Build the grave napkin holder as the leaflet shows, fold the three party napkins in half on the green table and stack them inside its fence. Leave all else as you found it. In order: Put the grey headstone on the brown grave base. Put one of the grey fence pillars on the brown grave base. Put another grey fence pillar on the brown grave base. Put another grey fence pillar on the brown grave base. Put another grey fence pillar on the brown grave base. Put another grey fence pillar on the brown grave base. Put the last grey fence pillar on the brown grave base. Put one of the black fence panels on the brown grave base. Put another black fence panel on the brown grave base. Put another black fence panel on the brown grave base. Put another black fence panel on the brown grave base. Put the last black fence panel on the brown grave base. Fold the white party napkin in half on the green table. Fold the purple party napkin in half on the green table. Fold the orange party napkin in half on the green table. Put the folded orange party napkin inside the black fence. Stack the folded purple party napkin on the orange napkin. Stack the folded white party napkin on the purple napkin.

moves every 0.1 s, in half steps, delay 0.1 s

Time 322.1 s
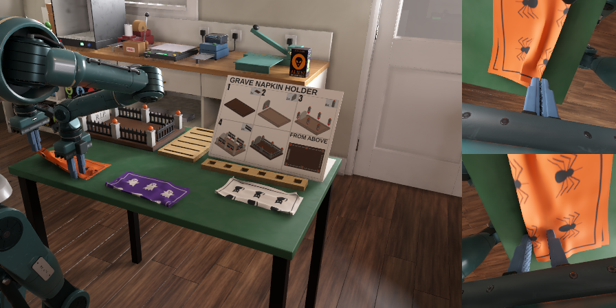C525 R384658543501600503542496590022e449575518 L344647562502600505457505410002e277568588

R499504494498500500495
R499504496
R500504500498500500496
hold
R502504500
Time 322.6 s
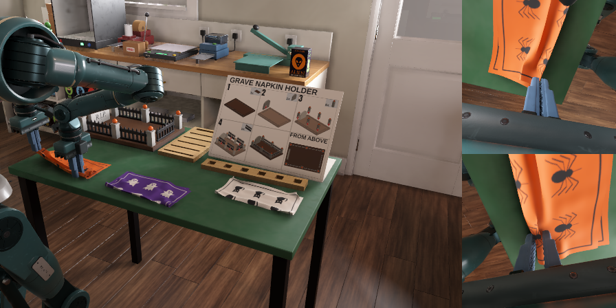C525 R384658543502600503542497590013e449575518 L344647562502600505457505410002e277568588

hold
hold
R502504502500500500497
R503504505500500500494
R503504505
R503506505
